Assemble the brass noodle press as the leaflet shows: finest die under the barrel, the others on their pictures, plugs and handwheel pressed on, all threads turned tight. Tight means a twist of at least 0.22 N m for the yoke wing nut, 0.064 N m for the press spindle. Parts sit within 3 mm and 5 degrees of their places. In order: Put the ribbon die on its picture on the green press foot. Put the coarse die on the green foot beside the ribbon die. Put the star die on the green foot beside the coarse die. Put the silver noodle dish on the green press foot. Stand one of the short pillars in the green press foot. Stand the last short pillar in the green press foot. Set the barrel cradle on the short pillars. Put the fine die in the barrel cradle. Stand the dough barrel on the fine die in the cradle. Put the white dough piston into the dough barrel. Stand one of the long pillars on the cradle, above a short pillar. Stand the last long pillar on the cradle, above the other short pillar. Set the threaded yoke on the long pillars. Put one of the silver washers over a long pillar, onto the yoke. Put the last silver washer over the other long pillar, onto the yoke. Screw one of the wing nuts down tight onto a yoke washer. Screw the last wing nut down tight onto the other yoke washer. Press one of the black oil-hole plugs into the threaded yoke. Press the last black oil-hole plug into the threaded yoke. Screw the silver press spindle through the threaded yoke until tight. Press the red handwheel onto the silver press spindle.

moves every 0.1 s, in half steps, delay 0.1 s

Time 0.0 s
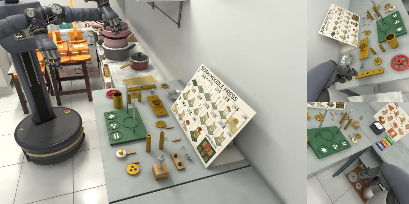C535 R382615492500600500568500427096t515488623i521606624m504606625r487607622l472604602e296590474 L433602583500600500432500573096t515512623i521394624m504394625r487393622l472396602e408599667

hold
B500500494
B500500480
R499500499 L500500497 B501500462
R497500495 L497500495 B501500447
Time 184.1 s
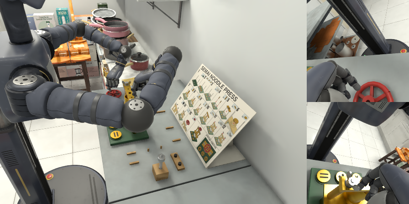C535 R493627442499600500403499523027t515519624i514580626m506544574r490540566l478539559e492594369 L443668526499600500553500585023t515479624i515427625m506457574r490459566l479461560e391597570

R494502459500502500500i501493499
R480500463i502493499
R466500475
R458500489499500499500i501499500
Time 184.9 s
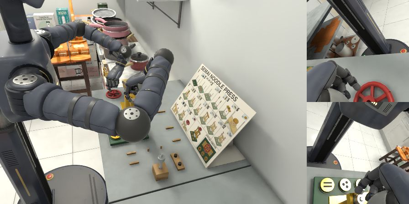C535 R484628438500600500403500526023t515519624i516571625m506544574r490540566l478539559e489594361 L443668526499600500553500585023t515479624i515427625m506457574r490459566l479461560e391597570

R507500525i499505501
R505500512
hold
Ri499501500
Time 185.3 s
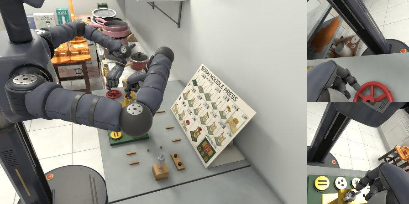C535 R485628442499600500403499526026t515519624i516576626m506544574r490540566l478539559e491595366 L443668526499600500553500585023t515479624i515427625m506457574r490459566l479461560e391596570

R500500500t500503500i499500500
R496500499t500510500i500499499e498492490
R490500496t500504500i500494499r500500499
R487500494t500506498i501489498m500500497r500500498l501500498
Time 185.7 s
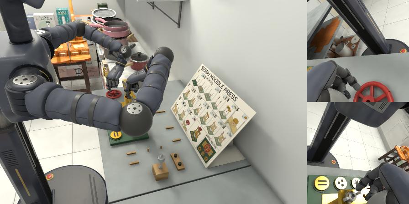C535 R484628442500600500403500526019t515525624i515576625m506544574r490540566l478539559e491594365 L443668526499600500553500585023t515479624i515427625m506457574r490459566l479461560e391597570

R487502494t500510497i501484497r500500497
Rt499499501i499501501m500500501r500500501l500500501
R497502497500502500500t500499502i499501502
R500500500500514500500t500499502i499500502
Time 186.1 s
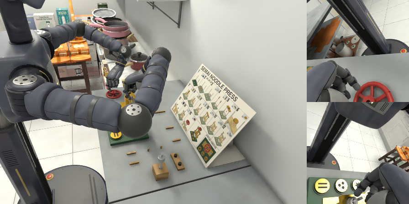C535 R482628441500600500403500526011t515529624i515567625m506543573r490540565l479539559e490594364 L443668526499600500553500585023t515479624i515427625m506457574r490459566l479461560e391597570

R500500500500532500500t500502500i500497500
R499500499500552500500t501509498i501490498m500500499r500500498l500500498
R500500497500568500500t500501500i500498500m500500501r499500500l501500500
R500498497501576499500t501499500m500500501e474490436
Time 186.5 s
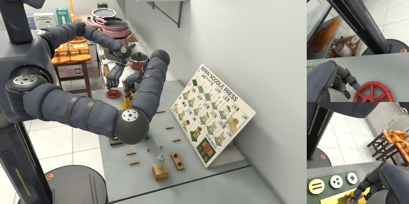C535 R482628441500600499415500553007t515531624i516563625m506543574r490540565l478539559e489594358 L444668526499600500553500585023t515479624i515427625m506457574r490459566l479461560e391597570

R500498500501578499500m500500501r500500501
R500500500500578500500i499500499
R500500500500578500500
R500500500501578499500
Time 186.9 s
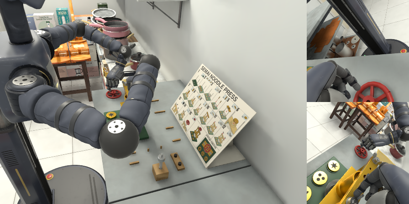C535 R482628441500600499457501590009t514529624i515564625m506543575r490540566l479539560e483592345 L443668526499600500553500585023t515479624i515427625m506457574r490459566l479461560e391597570

R500500500503578500500i500501500e475476462
R500498500501578501500
R500498500500578500500t502500500
R500500500500578500500
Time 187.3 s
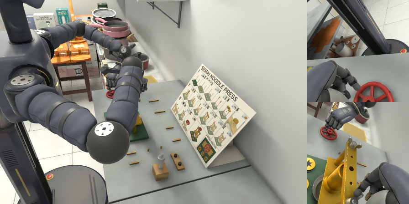C535 R482628441500600500513500599010t514529624i515564625m506543575r490540566l479539560e478588338 L443668526499600500553500585023t515479624i515427625m506457574r490459566l479461560e391597570

R500500500500578500500t501505499i500496499m500500499r500500499l500500499
R500500500500580500500t502510498i501492498m500500497r500500497l500500497
R500500500500580500500t502513497i501488497
R500498500500580500500t503510497i501491497m500500497r500500497l501500497
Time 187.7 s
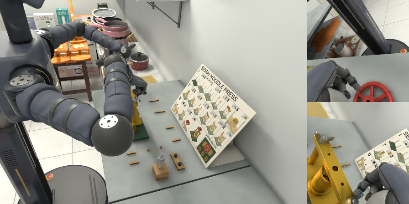C535 R482628441500600500565500576007t513531624i516563625m506544573r490540564l479539558e480586341 L443668526499600500553500585023t515479624i515427625m506457574r490459566l479461560e391597570

R500498500500580500500t503508498i501492498m500500497r500500497e536480573
R500500500500578500500t503505499i500494499m500500497r500500497l501500498
R500498500500576500500i500495499m500500497r500500497l500500498e527470586
R499498499499554499500t504503500i499496499m500500497r500501498l500500498
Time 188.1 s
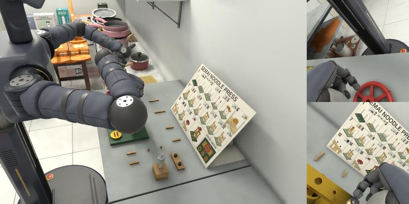C535 R482628441500600501596500528006t510532624i516563625m507544569r490540561l479540555e487583356 L443668526499600500553500585023t515479624i515427625m506457574r490459566l479461560e391597570

Rt505502500i499497499l500501499
R500500497499506501500t506502500i500498499r499502500l500501500
Rt506501500i499499499m500500501r499501501l500500501
Ri499499500m500500503r500500502l500499502
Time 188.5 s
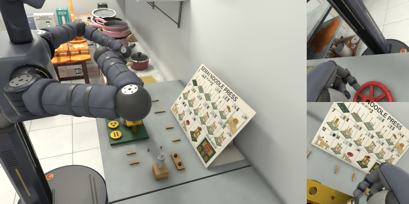C535 R482628441500600500599500511008t509531624i517563625m507544567r490541559l479540554e490580364 L444668526499600500553500585023t515479624i515427625m506457574r490459566l479461560e391597570

Ri499499500r500500503l500499502
R499498499500512500500m500500503l501500502e499478513
R499500499500542500500t506501500r500500502e499440543
R499500499500568500500e494412570
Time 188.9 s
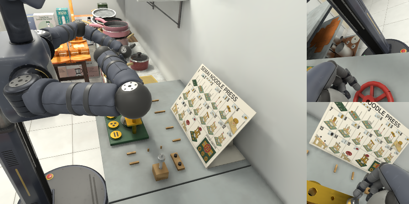C535 R482628441500600500600500505008t509530624i517563625m507544570r490541562l479540556e490578365 L444668526499600500553500585023t515479624i515427625m506457574r490459566l479461560e391597570

R499500499499578501500m500500501l500500501e484404577
R497498497499572501500i499500500r500500501e477414571
R497498497500556500500t507500501m500500501e479436554
R497498497500538500500t508500501e484462536
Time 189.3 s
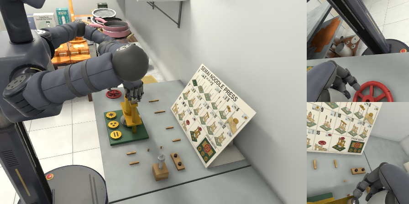C535 R483628441500600500589500455008t507531623i517563626m507544571r490541564l479540557e487559379 L444668526499600500553500585023t515479624i515427625m506457574r490459566l479461560e391597570

R497498497499520501500l500500501
hold
Rm500500501
hold
Rr500500501
hold
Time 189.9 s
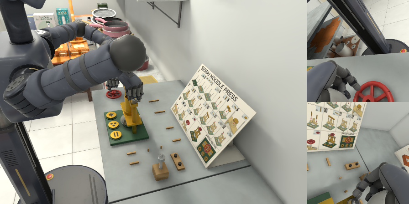C535 R483628441500600500583500445008t506530623i517563625m507544573r490541565l478540558e485555383 L444668526499600500553500585023t515479624i515427625m506457574r490459566l479461560e391597570

hold
hold
R499498499500500500500
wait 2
Rt509502501i498500500
R499500499500500500500t509501501
hold
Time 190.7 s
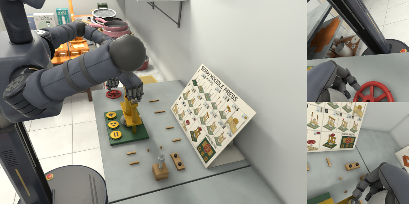C535 R483628441501600500584499445008t506530624i517563626m507544573r490541565l478540558e485555383 L444668526499600500553500585023t515479624i515427625m506457574r490459566l479461560e391597570

hold
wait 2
R497498497499504501500t510500501i499501500e497492503
R494498497500506503500t509499501i498503500m500500501r500499501l501499501e493486505
Rt509498501i498504500e495490503
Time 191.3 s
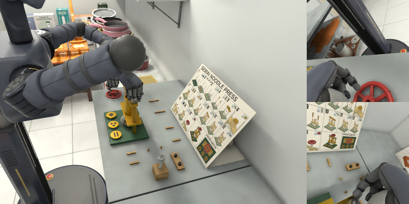C535 R483628441501600500584499446008t506530624i517563626m507544573r490541565l478540558e484554383 L444668526499600500553500585023t515479624i515427625m506457574r490459566l479461560e391597570

Rt510497501
Rt512497501 L497498497
Rt513496501i497504500
Rt515496501
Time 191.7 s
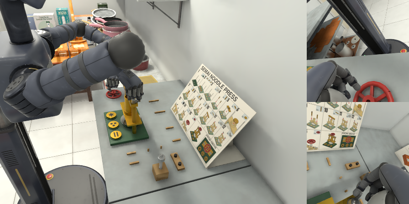C535 R483628441500600500583500445009t506530623i517564625m507543574r490540566l479539559e484553384 L444668526499600500553500585023t515479624i515427625m506457574r490459566l479461560e391597570

Rt517496501i497505500
Rt517495501i496505500e496492502
Rt517495501
R497498500500490500500t518495501i495505501e493488496
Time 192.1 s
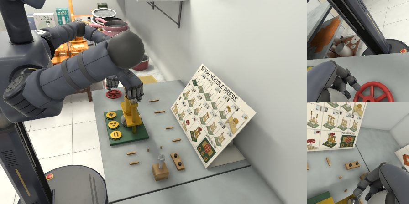C535 R483628441500600500583500445010t510529623i517564625m507544574r490540566l479539559e483552384 L443668526499600500553500585023t515479624i515427625m506457574r490459566l479461560e391597570

R497498500500476500500t518495501i495506501
R499498499500460500500t519495501i495506501
R499494499500448500500
R503476494500450500500t515498500
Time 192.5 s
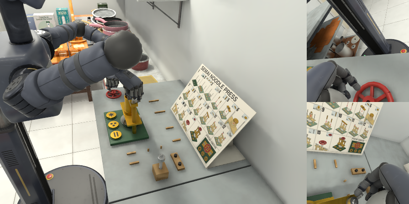C535 R482628440500600500594500466015t517525625i515567626m507544574r490540566l479539559e483551380 L443668526499600500553500585023t515479624i515427625m506457574r490459566l479461560e391597570

R511456488500462500500
R536462457501480499500t506503499i498499499
R561484417t492503500i500497499
R579506394501502501500t488503500i501496499
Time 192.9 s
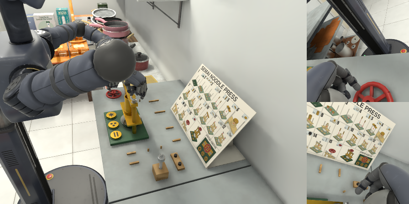C535 R487621434500600500599500488017t530524624i514570626m507544574r490540566l479539559e480552364 L443668526500600500553500585023t515479624i515427625m506457574r490459566l479461560e391597570

R585520394500506500500t487503500
R586538408500506500500
R585556426499506499500
R587574439499506499500e488550460
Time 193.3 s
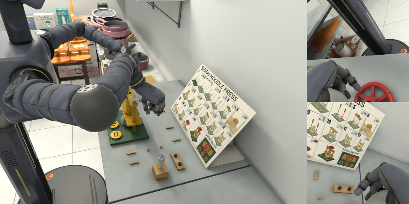C535 R506627413499600501599501485013t516527624i515567625m507544574r490540566l479539559e473565338 L443668526500600500553500585023t515479624i515427625m506457574r490459566l479461560e391597570

R586586446e496542480
R585592450501504499500e502544489
R582594453501506499500e508546497
R567596464e513548504
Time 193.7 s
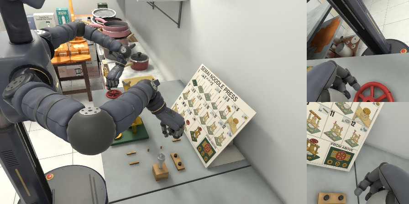C535 R524646401499600500598501482012t515528624i515567625m507544574r490540566l479539559e472575332 L443668526500600500553500585023t515479624i515427625m506457574r490459566l479461560e391597570

R545596476500502497500e515552508
R523580489500502497500
R508560500
R500534506
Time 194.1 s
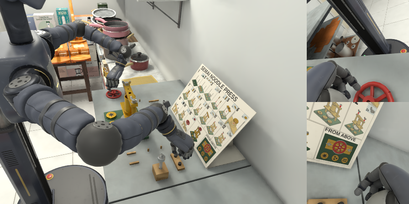C535 R532664396499600500598501480012t515528624i515567625m507544574r490540566l479539559e474585333 L443668526499600500553500585023t515479624i515427625m506457574r490459566l479461560e390597570

hold
hold
hold
hold
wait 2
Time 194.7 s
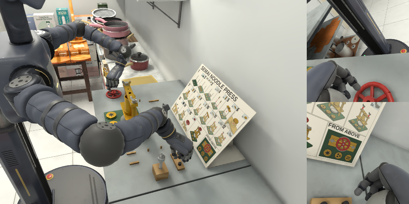C535 R532667397500600500598500480012t515528624i515567625m507544574r490540566l479539559e476586334 L443668526499600500553500585023t515479624i515427625m506457574r490459566l479461560e390597570

L501500501
hold
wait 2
R500516500
R500532500
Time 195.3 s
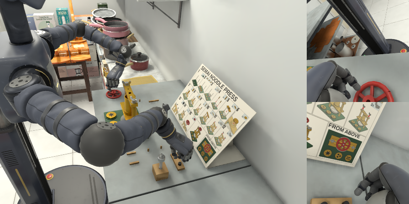C535 R532667397500600500598500480012t515528624i515567625m507544574r490540566l479539559e476586334 L444668526499600500553500585023t515479624i515427625m506457574r490459566l479461560e391597570

R500538500
R500534500
R500520500
R500506500
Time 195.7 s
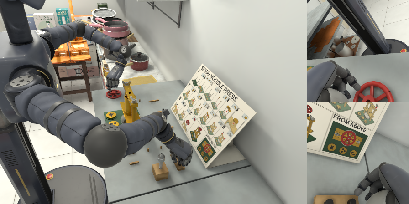C535 R533673397500600500598500480012t515528624i515567625m507544574r490540566l479539559e477589336 L444668526499600500553500585023t515479624i515427625m506457574r490459566l479461560e391597570

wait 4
R499500499
hold
hold
hold
Rt500504500i500496500
hold
